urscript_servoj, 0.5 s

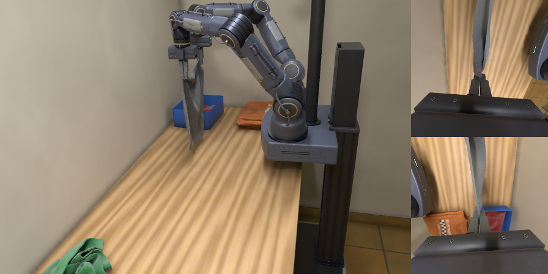R joints 5 32 44 74 -38 94 -52, 489 -124 412, 0 0 -100, 100 0 0, 3. L joints 2 31 39 74 -36 93 -54, 489 123 412, 0 0 -100, -100 0 0, 3. Torso joints 575. Base. Camera 14 1541 809, 25 -88 -41, -97 -25 -5
servoj([0.0810, 0.5596, 0.7598, 1.2863, -0.6557, 1.6474, -0.9143]) # right
rq_move(248) # right
servoj([0.0354, 0.5385, 0.6788, 1.2874, -0.6202, 1.6290, -0.9389]) # left
rq_move(248) # left
set_torso([0.575])
set_base([0.000, 0.000, 0.0000])

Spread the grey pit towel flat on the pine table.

servoj([0.0818, 0.5593, 0.7601, 1.2864, -0.6557, 1.6479, -0.9170]) # right
rq_move(255) # right
servoj([0.0351, 0.5390, 0.6792, 1.2869, -0.6199, 1.6295, -0.9402]) # left
rq_move(254) # left
set_base([0.000, 0.000, 0.0001])
